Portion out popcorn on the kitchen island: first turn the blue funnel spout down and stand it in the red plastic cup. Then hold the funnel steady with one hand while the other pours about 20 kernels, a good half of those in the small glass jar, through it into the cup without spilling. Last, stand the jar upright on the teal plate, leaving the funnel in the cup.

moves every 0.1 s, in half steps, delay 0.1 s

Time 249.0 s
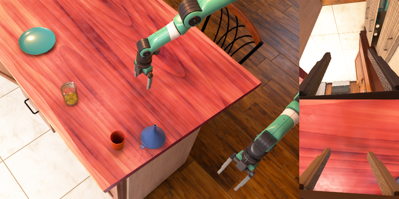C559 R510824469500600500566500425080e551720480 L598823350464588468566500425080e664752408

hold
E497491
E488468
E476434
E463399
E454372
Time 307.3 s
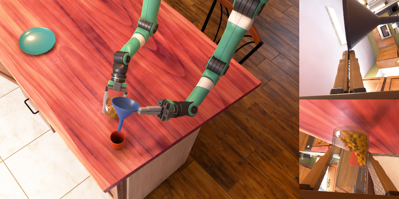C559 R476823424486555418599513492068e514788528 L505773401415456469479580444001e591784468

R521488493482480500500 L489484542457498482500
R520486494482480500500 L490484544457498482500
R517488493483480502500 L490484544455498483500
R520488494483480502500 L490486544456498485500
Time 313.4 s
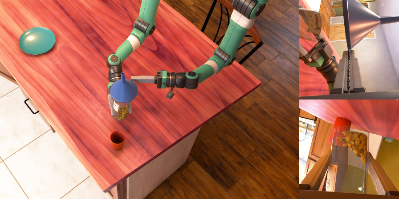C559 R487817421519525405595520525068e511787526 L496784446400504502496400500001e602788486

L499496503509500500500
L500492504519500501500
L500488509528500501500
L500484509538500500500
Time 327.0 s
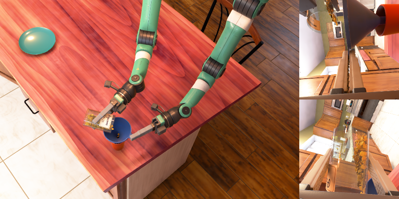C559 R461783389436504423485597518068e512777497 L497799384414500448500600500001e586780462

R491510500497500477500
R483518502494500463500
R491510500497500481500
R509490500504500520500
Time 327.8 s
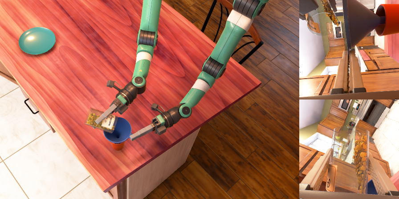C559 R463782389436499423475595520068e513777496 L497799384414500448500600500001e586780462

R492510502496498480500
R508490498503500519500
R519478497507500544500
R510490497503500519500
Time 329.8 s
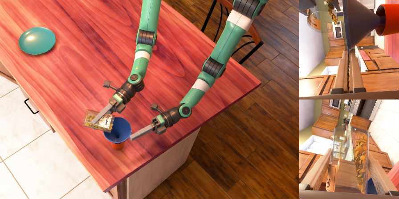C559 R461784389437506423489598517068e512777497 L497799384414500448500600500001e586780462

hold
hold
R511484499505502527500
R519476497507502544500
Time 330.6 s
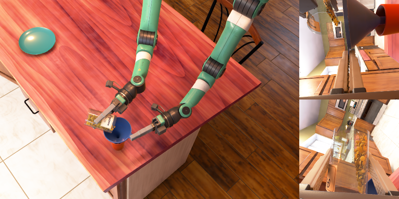C559 R462783389436503423483597518068e512777497 L497799384414500448500600500001e586780462

R508490498503500519500
R519478497507500544500
R508490498503500519500
R491510500495500478500
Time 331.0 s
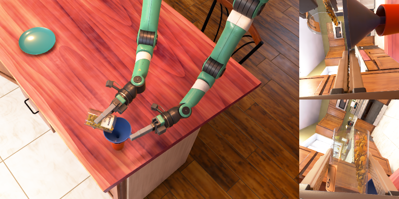C559 R463782389436498423473594520068e512777496 L497799384414500448500600500001e586780462

R483518502493500461500
R492510502497500481500
R508490498504500520500
R519476497507500544500
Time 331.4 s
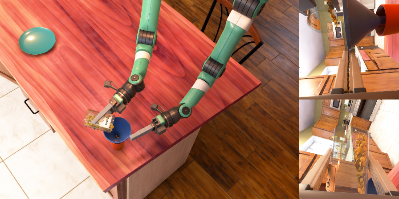C559 R461784389436506423488598517068e512777497 L497799384414500448500600500001e586780462

R508488498503500519500
R492510502495500478500
R483518502493500461500
R491510500496500480500
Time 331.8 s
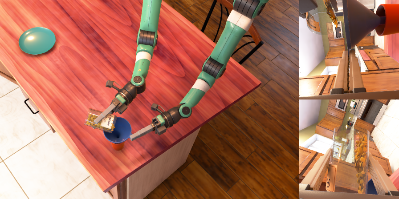C559 R462782389436501424479596519068e512777496 L497799384414500448500600500001e586780462

R508490498504500520500
R519476497507500544500
R508490498503500519500
R491510500497500477500
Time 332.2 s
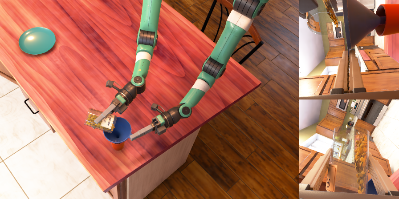C559 R462782389436500424477595519068e512777496 L497799384414500448500600500001e586780462

R483518502494500463500
R492510502496498480500
R509490500504500520500
R519478497507500544500
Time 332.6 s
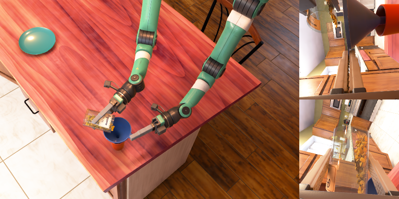C559 R461784390436505423488598517068e512777497 L497799384414500448500600500001e586780462

R510488497503500519500
R491510500495500478500
R483518502493500461500
hold
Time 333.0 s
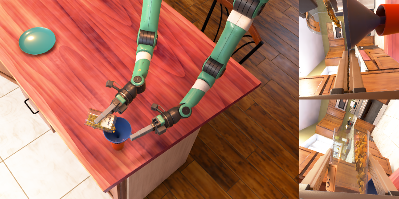C559 R462783389436503423483597518068e512777496 L497799384414500448500600500001e586780462

hold
hold
hold
hold
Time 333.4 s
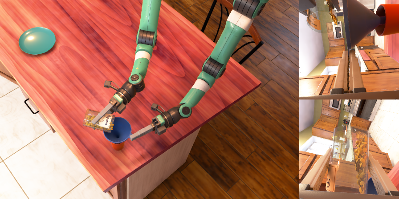C559 R461784390436506423489598517068e512777497 L497799384414500448500600500001e586780462

hold
hold
hold
R510486497505500527500
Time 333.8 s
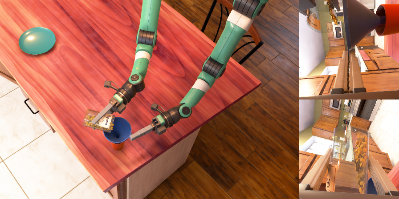C559 R461784390436506423489598517068e512777497 L497799384414500448500600500001e586780462

R518476495508498545500
R510488497504498520500
R491510500495498478500
R483520502493500461500
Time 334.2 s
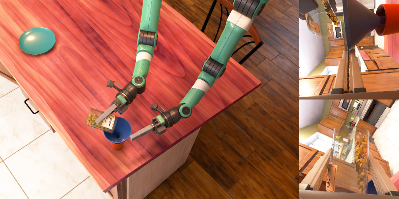C559 R463782389436498423472594520068e513777496 L497799384414500448500600500001e586780462

R491510500496500480500
R508490498504500520500
R519476497508500545500
R508488498503500519500
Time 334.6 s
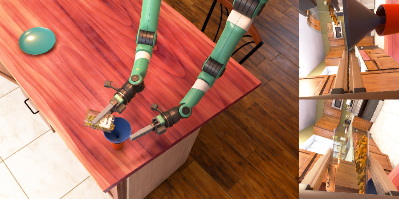C559 R461784389436504423485597518068e512777497 L497799384414500448500600500001e586780462

R491510500497500477500
R483518502493500461500
R492510502496500480500
R509490500504500520500
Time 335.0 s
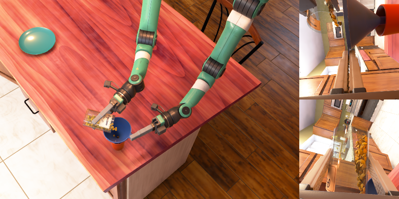C559 R461784389436505423486597518068e512777497 L497799384414500448500600500001e586780462

R520476496507500544500
R508490498503500519500
R491510500495500478500
R483520502493500461500
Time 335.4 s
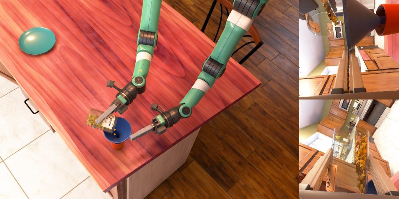C559 R463782389436499423475595520068e513777496 L497799384414500448500600500001e586780462

R491510500496500480500
R508490498504500520500
R519476497508500545500
R508488498503500519500
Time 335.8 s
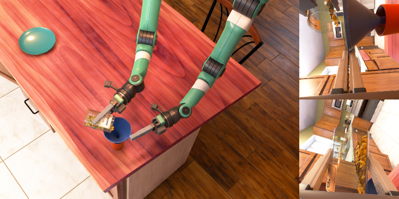C559 R462783389436502423481596519068e512777497 L497799384414500448500600500001e586780462

R491510500496500475500
R483518502493500461500
R491510500496498480500
R509490500504500520500
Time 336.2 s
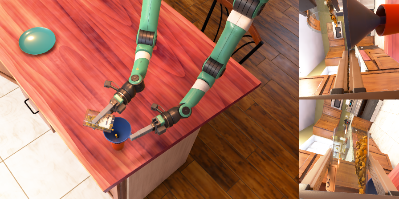C559 R461784389436506423488598517068e512777497 L497799384414500448500600500001e586780462

R519476497507500544500
R510488497503500519500
R491510500495500478500
R483518502493500461500
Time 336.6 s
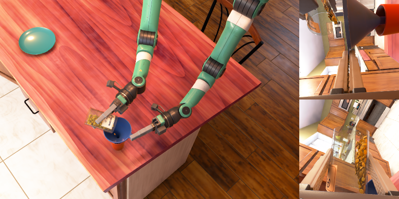C559 R463782389436498423473594520068e513777496 L497799384414500448500600500001e586780462

hold
hold
R500500500
hold
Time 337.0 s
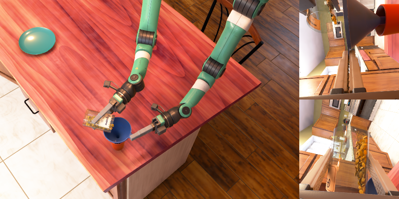C559 R461784389436506423489598517068e512777497 L497799384414500448500600500001e586780462

hold
hold
hold
hold
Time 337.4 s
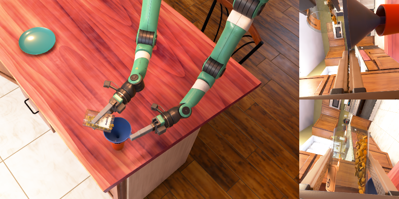C559 R461784389436506423489598517068e512777497 L497799384414500448500600500001e586780462

R510486497506500528500
R520476496509500547500
R512488496503500523500
R492512502495500478500
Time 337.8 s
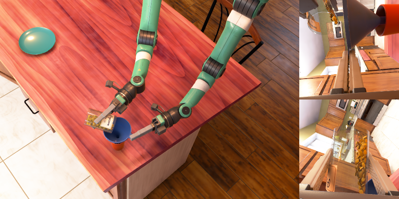C559 R463782389436498423473594521068e512777496 L497799384414500448500600500001e586780462

R481520503493500461500
R489510501498498479500
R508488498504500520500
R520476496508500545500
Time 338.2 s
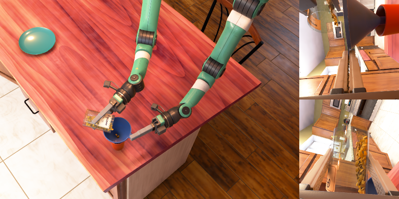C559 R461784389436506423488598518068e512777497 L497799384414500448500600500001e586780462

R511490499503500519500
R491512500494500476500
R481518503492500459500
R489510501496500480500
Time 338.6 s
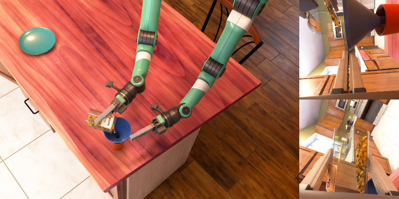C559 R462783389436501423478596519068e512777497 L497799384414500448500600500001e586780462

R508488498504500520500
R520476496508500545500
R510488497504500520500
R491510500497500477500
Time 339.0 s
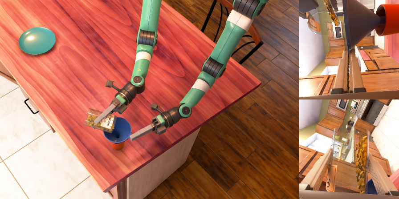C559 R462782389436500423477595520068e512777496 L497799384414500448500600500001e586780462

R483520502493500461500
R491510500496498480500
R509490500504500520500
R519476497508500545500
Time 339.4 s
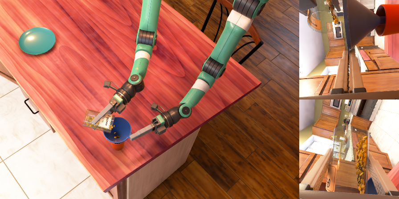C559 R461784389437505423487598518068e512777497 L497799384414500448500600500001e586780462

R508488498503500519500
R491510500494500476500
R483518502492500459500
R492510502496500480500
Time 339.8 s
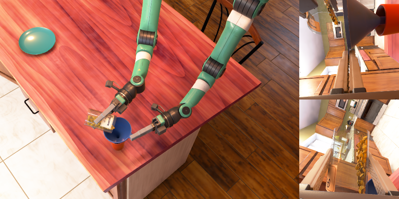C559 R462783389436503423483597518068e512777496 L497799384414500448500600500001e586780462

R510490497505500522500
R520476496509500547500
R510488497504500520500
R489510501494500476500
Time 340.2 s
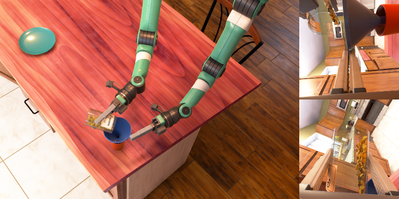C559 R463782389436498423472594521068e512777496 L497799384414500448500600500001e586780462

R481520503492500459500
R489512501495498478500
R511490499504500520500
R520476496508500545500
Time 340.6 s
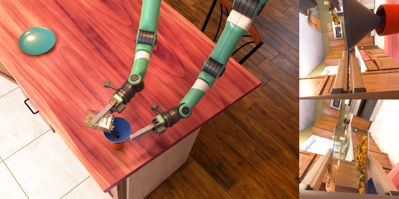C559 R461784389437505423487598517068e512777497 L497799384414500448500600500001e586780462

R510488497504500520500
R489510501496500475500
R481518503492500459500
hold
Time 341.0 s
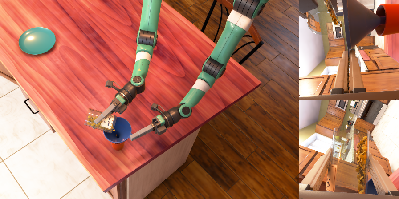C559 R462783389436503423483597518068e512777496 L497799384414500448500600500001e586780462

hold
hold
hold
hold
